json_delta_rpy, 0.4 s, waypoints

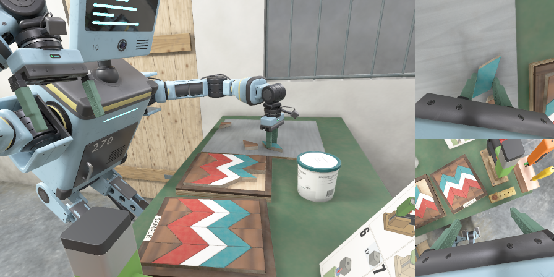R 399 -332 331, 33 -8 -94, -1 -100 8, 110. L 637 338 33, -1 0 -100, -28 -96 0, 35. Base. Camera 826 -625 444, -42 83 -36, 90 42 -7

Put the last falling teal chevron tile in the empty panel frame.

{"left": {"position": {"x": 0.7, "y": -2.0, "z": 18.1}, "rotation": {"roll": -0.3, "pitch": -0.4, "yaw": 1.0}, "grip": 0.29}}
